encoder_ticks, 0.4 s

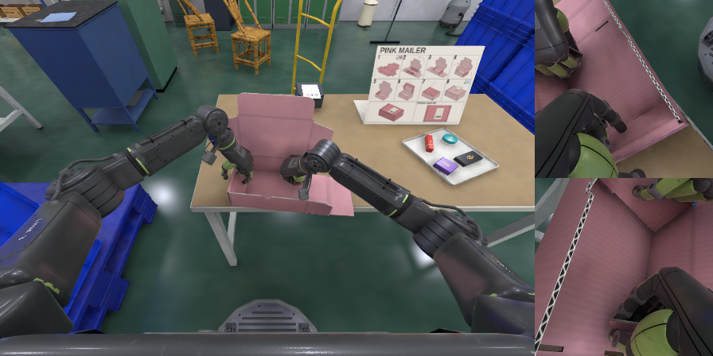R joints 46 28 -58 92 42 -67 -18, 529 -98 817, 21 -29 -93, 46 87 -17, 1, tips 16 37 124, 20 51 122, 4 55 124, -12 56 121, -28 55 109. L joints 65 24 -70 74 79 -80 -49, 515 104 851, 2 33 -95, 6 94 33, 29, tips 15 -16 124, 15 -78 125, 6 -44 70, -10 -41 63, -21 -40 57. Torso joints 431. Base. Head 0 52. Camera 96 0 1393, 61 0 -79, 0 -100 0
2572,2367,1388,3096,2528,1288,1848,1,16,37,124,20,51,122,4,55,124,-12,56,121,-28,55,109,2785,2324,1253,2887,2948,1138,1486,29,15,-16,124,15,-78,125,6,-44,70,-10,-41,63,-21,-40,57,431,0,0,2048,2047,2640

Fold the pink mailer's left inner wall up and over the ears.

2563,2367,1380,3083,2527,1294,1841,0,16,48,120,21,52,123,4,56,124,-12,56,121,-28,55,109,2784,2301,1242,2856,2943,1135,1449,15,15,-26,123,15,-68,124,6,-44,71,-10,-41,63,-21,-40,57,431,0,0,2048,2049,2640
